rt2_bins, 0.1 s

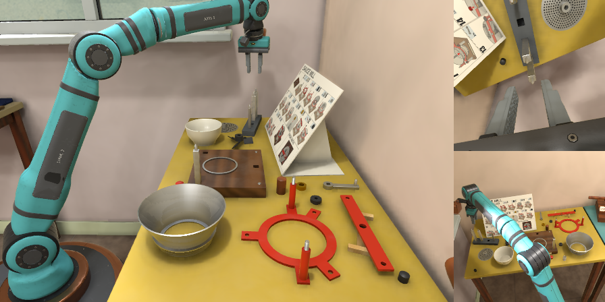R 861 -315 230, 19 7 -98, -34 94 0, 31. Base. Camera -187 -900 455, 74 51 -43, 56 -83 -2

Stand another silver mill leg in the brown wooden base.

0 128 128 120 128 128 128 182 128 128 128
